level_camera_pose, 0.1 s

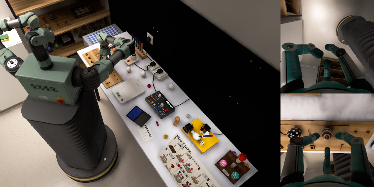R -280 1278 1250, 0 100 0, 7 0 -100, 49, tips 0 -32 147, 29 17 147, -28 17 146. L -715 1095 1217, 0 100 0, 98 0 -19, 10, tips 0 0 147, 16 -10 109, -17 -10 108. Base. Camera 1362, 0 81 58, 100 0 0
R430820562500600500507500400049t500500500i500500500m500500500 L321774554500600500598500481010t500500500i500500500m500500500 B500500500

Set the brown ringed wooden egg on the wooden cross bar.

R430821563500600500508500400049
